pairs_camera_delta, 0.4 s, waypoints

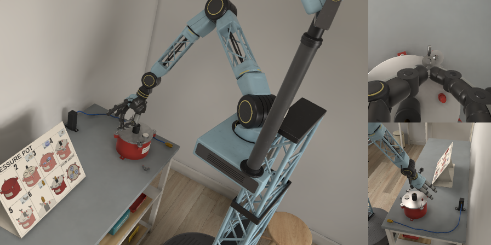R -307 9 1912, -53 79 30, -66 -61 44, 0, tips 0 -13 175, 30 96 176, 0 8 177, -30 95 176. Camera 1355, 23 -78 -58

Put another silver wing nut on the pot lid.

position x=-15 y=+1 z=+10 rotation rx=+0.0 ry=-0.6 rz=+0.8 thumb thumb_x=+0 thumb_y=+10 thumb_z=-4 index index_x=+0 index_y=+0 index_z=+0 middle middle_x=+0 middle_y=-16 middle_z=-7 ring ring_x=+0 ring_y=+1 ring_z=+0
